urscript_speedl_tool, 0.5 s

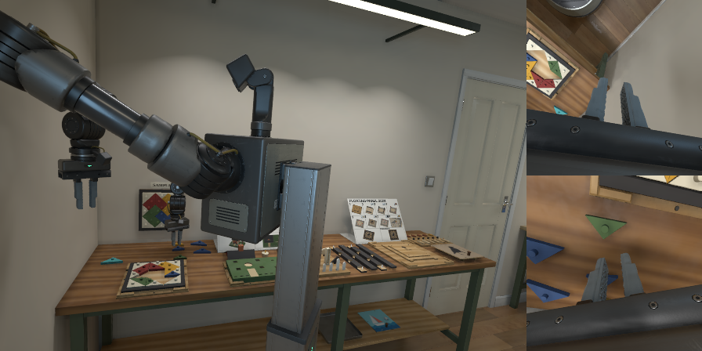R -398 559 1304, 0 100 0, -75 0 -66, 19. L -468 216 720, 0 100 0, -66 0 -75, 19. Base. Camera 1434, 1 14 99, 100 -8 0

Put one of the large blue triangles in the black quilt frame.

speedl(in_tool([-0.111, -0.241, 0.016, 0.00, 0.01, 0.33]), a=5) # right
rq_move(210) # right
speedl(in_tool([0.000, 0.000, 0.000, 0.00, 0.00, 0.00]), a=5) # left
rq_move(210) # left
set_base([0.000, 0.000, 0.000])
